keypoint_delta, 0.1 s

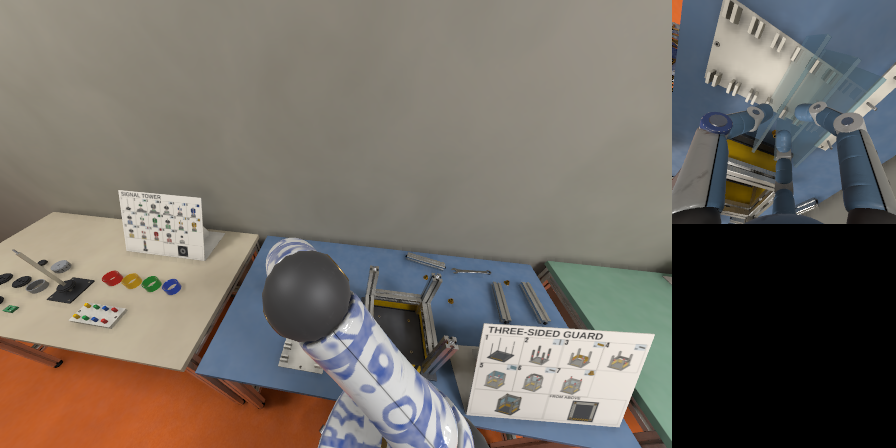R -97 700 365, 0 100 1, 14 -1 99, 28, tips 0 -22 147, 19 11 146, -19 11 146. Base. Camera 853, 0 67 74, 100 0 0

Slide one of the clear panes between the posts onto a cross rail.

R500500500499500495500500504t500500500i501500500m500500500 B500500500
